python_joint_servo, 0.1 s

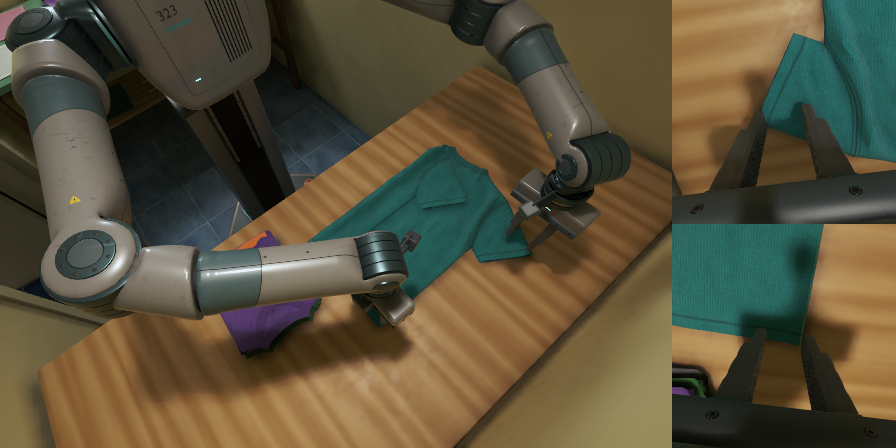R joints 85 18 -101 78 -92 77 -28, 683 -76 861, 0 0 -100, 100 -3 0, 40. L joints 82 25 -93 53 -92 81 -64, 779 264 862, -1 0 -100, -100 4 1, 40. Torso joints 728. Base. Camera 804 -192 1540, -43 23 -87, 64 76 -11
right.servo_j([1.482, 0.319, -1.758, 1.353, -1.614, 1.340, -0.488])
right.gripper.move(0.040)
left.servo_j([1.423, 0.435, -1.619, 0.921, -1.613, 1.407, -1.115])
left.gripper.move(0.040)
torso.move(0.728)
base.move(0.000, 0.000, 0.000)

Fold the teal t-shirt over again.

right.servo_j([1.449, 0.312, -1.769, 1.332, -1.638, 1.309, -0.495])
left.servo_j([1.393, 0.414, -1.623, 0.875, -1.624, 1.372, -1.135])
